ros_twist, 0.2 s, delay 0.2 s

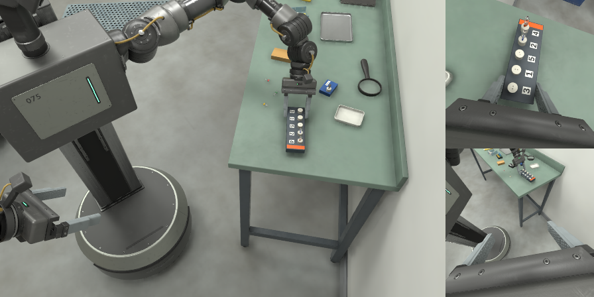R 476 -80 1155, -15 73 -67, 94 32 14, 110. L 367 636 847, 44 -38 -81, -65 -76 0, 60. Camera 938 11 1811, -50 29 -81, 55 83 -5

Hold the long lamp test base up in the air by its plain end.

right_twist: {linear: {x: 0.000, y: 0.000, z: 0.000}, angular: {x: 0.00, y: 0.00, z: 0.00}}
right_gripper: {position: 0.110}
left_twist: {linear: {x: 0.074, y: -0.177, z: 0.064}, angular: {x: 0.21, y: -0.28, z: -0.48}}
left_gripper: {position: 0.050}
